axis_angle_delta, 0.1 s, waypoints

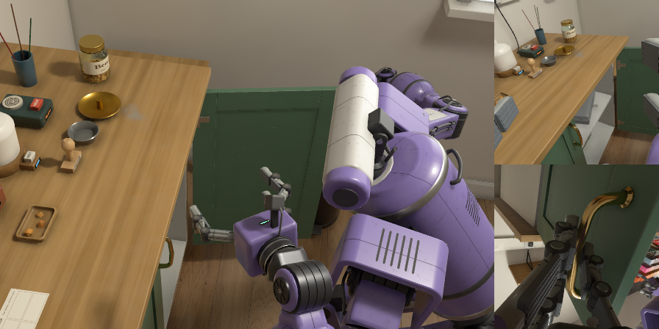R 206 -606 230, 80 59 -11, -60 80 -1, 10. L 416 146 607, 54 -81 -21, -83 -56 4, 128. Camera 353 826 1377, 4 -70 -71, -99 -12 7

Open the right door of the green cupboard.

right position: -0.1 -0.1 -0.3; rotation: 0.26 0.75 -0.61 1.4; gripper: 3.1
left position: 0.0 0.0 0.0
